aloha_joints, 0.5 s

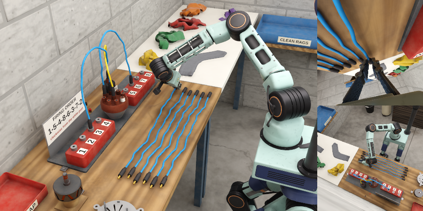R joints -131 -60 -121 98 -97 89 -41, 538 -285 43, -1 -72 -70, 100 -7 7, 14. Torso joints 312. Base. Camera 52 1094 924, 32 -76 -56, -93 -38 -2
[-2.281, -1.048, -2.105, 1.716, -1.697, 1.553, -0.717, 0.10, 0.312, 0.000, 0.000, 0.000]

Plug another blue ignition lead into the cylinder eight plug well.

[-2.117, -0.993, -1.946, 1.669, -1.535, 1.473, -0.630, 0.00, 0.312, 0.000, 0.000, 0.000]
